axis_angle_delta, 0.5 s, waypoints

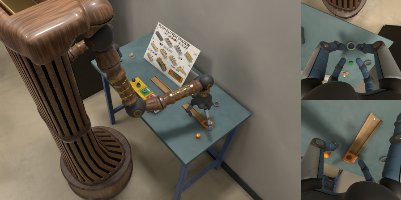R 518 -549 91, -2 0 -100, 93 -37 -2, 83, tips 0 -51 179, 146 0 158, 0 51 179, -146 0 158. L 403 191 87, -1 0 -100, -87 50 1, 56, tips 0 37 179, 38 0 179, 0 -38 179, -38 0 179. Base. Camera -389 -1063 1458, 43 45 -78, 73 -68 1

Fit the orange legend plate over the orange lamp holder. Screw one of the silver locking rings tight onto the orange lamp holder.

right position: 2.9 -7.1 -0.4; rotation: -0.03 -0.59 -0.81 1.5; gripper: 8.3; thumb: 0.0 0.1 0.0; index: 0.0 0.0 0.1; middle: 0.0 0.0 0.0; ring: 0.0 0.0 0.1
left rotation: 0.25 -0.20 -0.95 0.2; gripper: 5.5; thumb: 0.0 0.1 0.0; index: 0.0 0.1 0.0; middle: 0.0 0.1 -0.1; ring: -0.1 0.0 0.0
base: 0.0 0.0 0.0
